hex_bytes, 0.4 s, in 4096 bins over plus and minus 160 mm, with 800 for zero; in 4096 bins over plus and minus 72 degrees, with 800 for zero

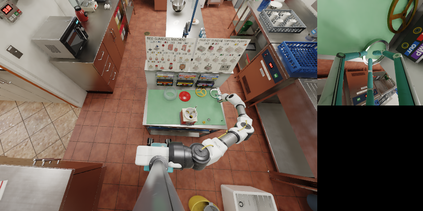R 678 1088 590, 4 84 54, 7 -54 84, 20, tips 0 -16 200, 14 8 199, -14 8 200. Base. Camera 2026, -1 92 40, 100 1 0

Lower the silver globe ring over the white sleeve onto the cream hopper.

80876E8D08007FD807E36800800800800800800800800800800800800
